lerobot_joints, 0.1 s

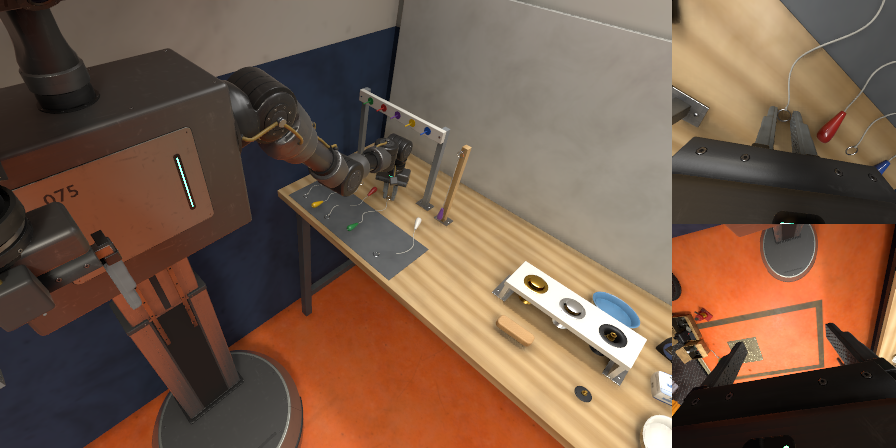R joints 136 23 -78 136 -74 49 -144, 292 -121 558, 0 0 -100, 0 100 0, 110. L joints -5 35 99 48 -2 -84 19, 1 807 10, 0 0 -100, -91 -41 0, 20. Torso joints 939. Base. Camera 585 -63 883, -49 50 -71, 69 72 3
{"right_j1.pos": 135.7, "right_j2.pos": 22.6, "right_j3.pos": -77.7, "right_j4.pos": 135.7, "right_j5.pos": -73.6, "right_j6.pos": 49.4, "right_j7.pos": -144.3, "right_grip.pos": 100, "left_j1.pos": -5.5, "left_j2.pos": 35.4, "left_j3.pos": 99.1, "left_j4.pos": 47.9, "left_j5.pos": -2.4, "left_j6.pos": -83.7, "left_j7.pos": 19.4, "left_grip.pos": 18, "t1.pos": 938.8, "forward.pos": 0.0, "left.pos": 0.0, "turn_left.pos": 0.0}

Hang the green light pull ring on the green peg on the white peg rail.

{"right_j1.pos": 135.7, "right_j2.pos": 22.6, "right_j3.pos": -77.7, "right_j4.pos": 135.7, "right_j5.pos": -73.6, "right_j6.pos": 49.4, "right_j7.pos": -144.3, "right_grip.pos": 100, "left_j1.pos": -5.5, "left_j2.pos": 35.5, "left_j3.pos": 99.1, "left_j4.pos": 47.8, "left_j5.pos": -2.4, "left_j6.pos": -83.6, "left_j7.pos": 19.4, "left_grip.pos": 15, "t1.pos": 938.8, "forward.pos": 0.0, "left.pos": 0.0, "turn_left.pos": 0.0}
